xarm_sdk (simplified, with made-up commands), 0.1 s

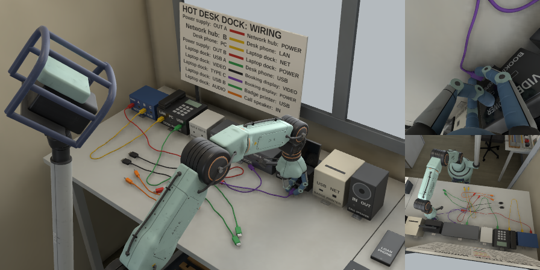R 614 -78 15, 3 0 -100, 100 4 3, 23, tips 0 28 102, 13 6 147, -14 7 147. Base. Camera -501 -759 1179, 59 56 -58, 65 -76 -7
arm.set_servo_cartesian([614.5, -78.2, 15.3, 178.2, 0.0, 92.1])
arm.set_gripper_position(136)
arm.move_thumb(0.0, 28.2, 102.0)
arm.move_index(12.7, 6.5, 147.2)
arm.move_middle(-13.7, 7.3, 147.0)
base.move(0.0, 0.0, 0.0)

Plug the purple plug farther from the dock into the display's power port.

arm.set_servo_cartesian([614.4, -78.3, 15.1, 178.3, 0.0, 92.1])
arm.set_gripper_position(45)
arm.move_thumb(0.0, 28.3, 101.9)
arm.move_index(5.7, 4.5, 145.2)
arm.move_middle(-8.7, 5.3, 146.0)
base.move(0.0, 0.1, 0.0)
